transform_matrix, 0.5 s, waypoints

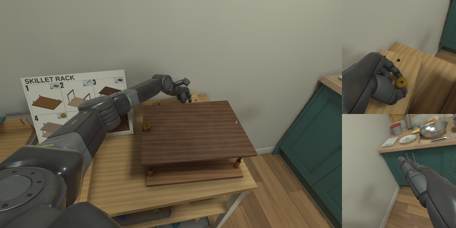R 507 -234 782, 58 58 -57, 70 -71 0, 30, tips 56 104 74, 26 144 97, 5 153 102, -18 145 97, -40 122 85. L 671 318 579, 6 -42 -91, -99 -14 0, 9, tips 15 -29 124, 17 -63 125, 7 -44 69, -10 -40 61, -21 -39 55. Base. Head 32 43. Camera 64 44 1130, 62 39 -68, 53 -85 0
right matrix: 0.410 0.704 0.580 0.507 0.402 -0.710 0.578 -0.234 0.819 -0.003 -0.574 0.782; gripper: 0.030; thumb: 0.056 0.104 0.074; index: 0.026 0.144 0.097; middle: 0.005 0.153 0.102; ring: -0.018 0.145 0.097; little: -0.040 0.122 0.085
left matrix: 0.124 -0.991 0.059 0.671 -0.899 -0.137 -0.416 0.318 0.420 -0.001 -0.908 0.579; gripper: 0.009; thumb: 0.015 -0.029 0.124; index: 0.017 -0.063 0.125; middle: 0.007 -0.044 0.069; ring: -0.010 -0.040 0.061; little: -0.021 -0.039 0.055
base: 0.000 0.000 0.000
head: 0.560 0.747

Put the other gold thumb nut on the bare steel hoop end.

right matrix: 0.409 0.704 0.581 0.506 0.402 -0.710 0.578 -0.233 0.819 -0.003 -0.574 0.782; thumb: 0.057 0.103 0.074; ring: -0.018 0.146 0.097; little: -0.040 0.122 0.086
left matrix: 0.123 -0.991 0.059 0.651 -0.899 -0.136 -0.417 0.291 0.421 -0.001 -0.907 0.664; gripper: 0.000; thumb: 0.019 -0.050 0.117; index: 0.019 -0.042 0.117; middle: 0.007 -0.044 0.064; ring: -0.010 -0.041 0.058; little: -0.021 -0.039 0.052
